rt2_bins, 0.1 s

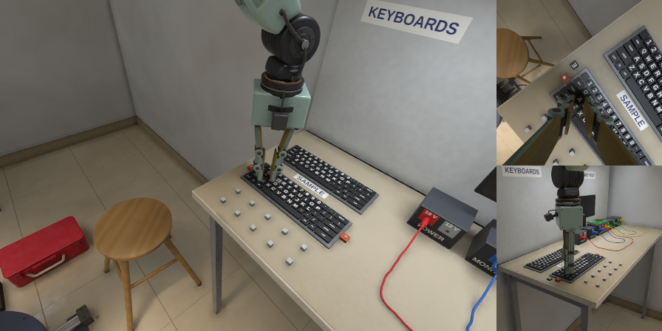R 922 -320 39, -1 0 -100, 72 -69 0, 21. Base. Camera 506 -639 495, 56 52 -65, 73 -68 8

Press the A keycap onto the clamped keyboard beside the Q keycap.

0 128 128 127 128 128 128 229 128 128 128
